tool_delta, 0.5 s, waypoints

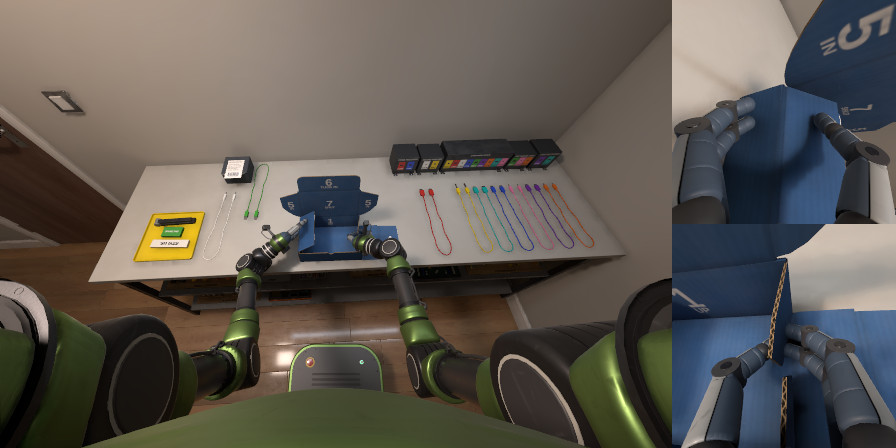R 91 867 493, -12 68 73, 99 6 11, 0, tips 0 -8 145, 12 9 147, -12 5 144. L -145 810 491, 49 37 79, 57 -82 2, 66, tips 0 43 146, 12 -39 146, -12 -40 146. Base. Head 0 58. Camera 1695, 0 85 53, 100 0 0

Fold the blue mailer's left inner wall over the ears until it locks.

R494499502501503499500t500518491i500488495m500489495 L500499502501500502497t500496499i500499500m500500500 B500500500 E501500
